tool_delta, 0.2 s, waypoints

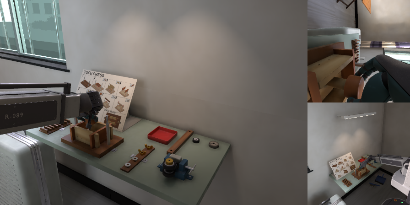R -298 472 982, 21 70 68, -96 1 29, 42, tips 15 16 122, 24 73 123, 6 73 123, -8 28 64, -17 31 56. Base. Camera 597, 1 36 93, 100 -2 0

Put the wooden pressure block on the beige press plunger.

R502501503500500500485t501513498i499493499m500494498r500500498l500500502 B500500500
